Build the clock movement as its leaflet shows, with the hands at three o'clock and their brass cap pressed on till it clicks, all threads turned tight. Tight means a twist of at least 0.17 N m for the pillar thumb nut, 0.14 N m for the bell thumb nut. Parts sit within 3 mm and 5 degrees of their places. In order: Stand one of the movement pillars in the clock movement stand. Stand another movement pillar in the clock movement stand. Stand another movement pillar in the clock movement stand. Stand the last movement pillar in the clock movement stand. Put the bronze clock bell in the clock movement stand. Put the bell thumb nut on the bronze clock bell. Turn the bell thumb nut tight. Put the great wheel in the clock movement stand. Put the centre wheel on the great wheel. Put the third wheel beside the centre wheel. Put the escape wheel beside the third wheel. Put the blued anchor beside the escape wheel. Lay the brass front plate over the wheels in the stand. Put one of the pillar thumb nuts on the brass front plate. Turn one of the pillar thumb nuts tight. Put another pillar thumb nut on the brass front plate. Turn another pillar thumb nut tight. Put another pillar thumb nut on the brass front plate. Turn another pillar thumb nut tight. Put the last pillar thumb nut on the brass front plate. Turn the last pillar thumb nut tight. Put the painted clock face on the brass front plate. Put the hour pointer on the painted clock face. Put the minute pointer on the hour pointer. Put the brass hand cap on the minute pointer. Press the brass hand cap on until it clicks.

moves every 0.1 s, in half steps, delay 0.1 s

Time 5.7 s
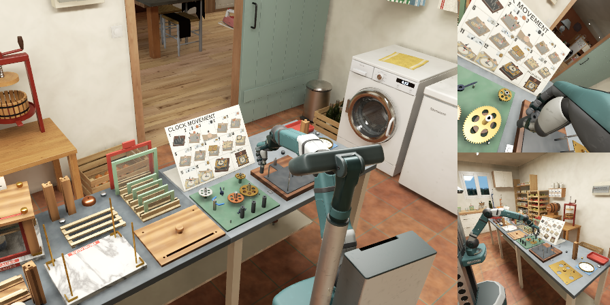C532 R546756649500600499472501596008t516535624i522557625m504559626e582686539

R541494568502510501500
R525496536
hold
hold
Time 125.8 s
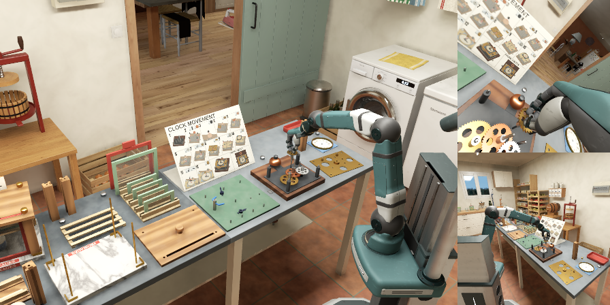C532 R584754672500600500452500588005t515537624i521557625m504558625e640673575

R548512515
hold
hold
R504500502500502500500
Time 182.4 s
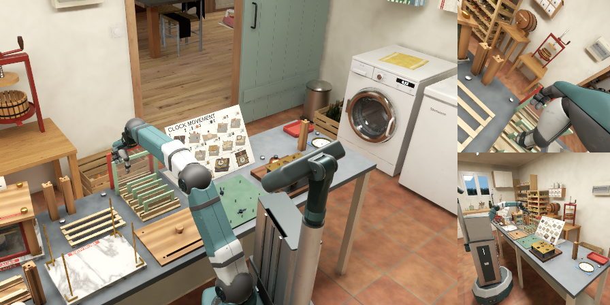C532 R400733602500600500437500577060t515509624i524584625m506585625e480686514

B547500503
B542500503
B537500502
B531500502
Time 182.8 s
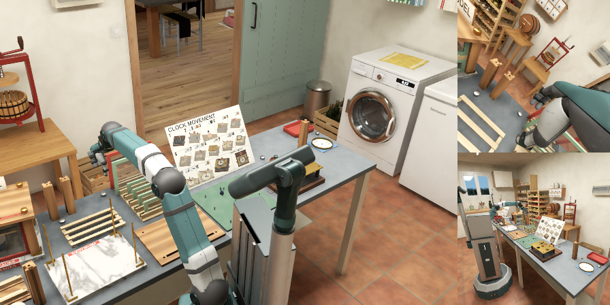C532 R382733595500600500436500577060t515509624i524584625m506585625e461686507

B526500502
B520500501
B514500501
B507500500
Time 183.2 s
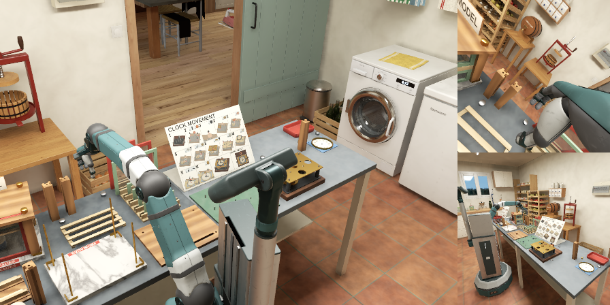C532 R372733591500600500436500577060t515509624i524584625m506585625e451686504

B502500497
B500500487
B500500472
R500500500 B500500456
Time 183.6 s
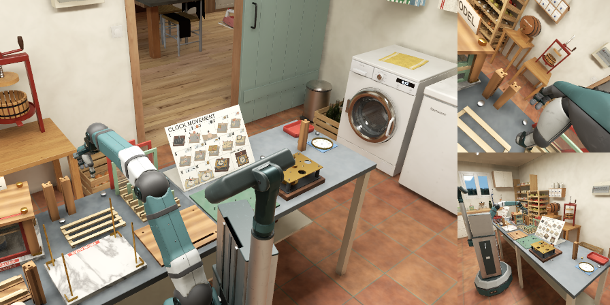C532 R374733593500600500437500578060t515509624i524584625m506585625e449686503

R502500501 B500500443
R503500502 B500500433
B500500426
B500500424
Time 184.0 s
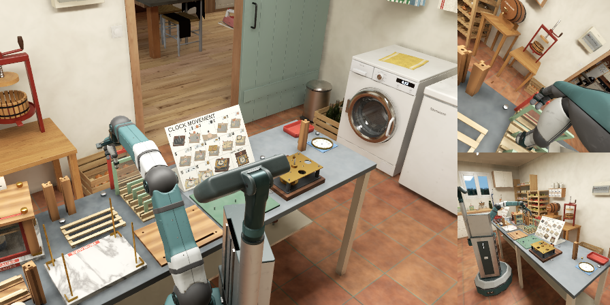C532 R396733612500600500451500587060t515509624i524584625m506585625e455686510

B500500424
B500500429
B500500437
B500500449
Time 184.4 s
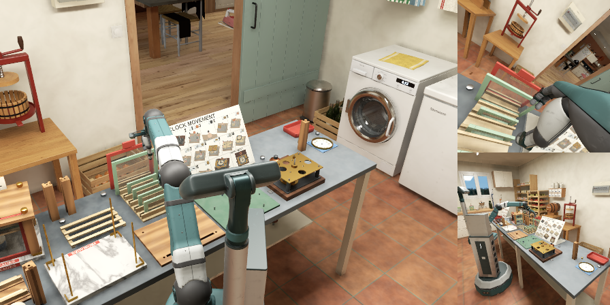C532 R428733630500600500471500596060t515509624i524584625m506585625e465686518

B500500462
R498500499 B500500479
hold
R498500500
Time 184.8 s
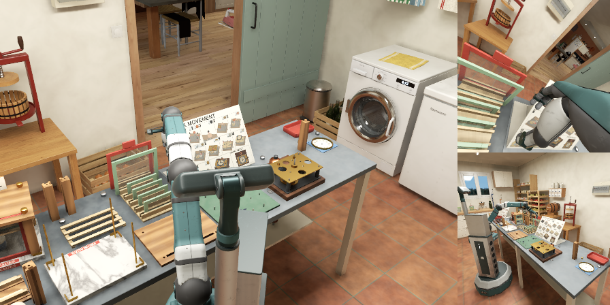C532 R443733635500600500480500598060t515509624i524584625m506585625e470686521

hold
hold
R500500500
Rt500498500i500503500m500501500
Rt500492501i499509501m500506501
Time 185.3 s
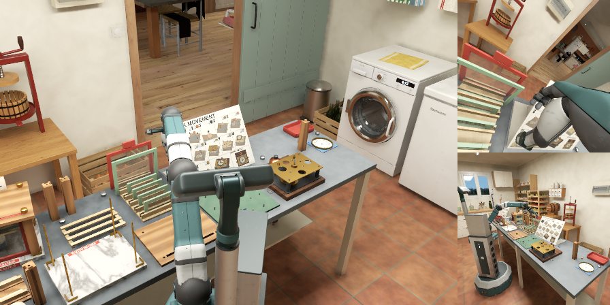C532 R443733635500600500479500598061t515509624i524584625m506585625e470686521

Rt500485500i498513501m499513501
Rt500482499i498517499m498518500
Rt500486498i498512498m498516499
R502500500i499507498
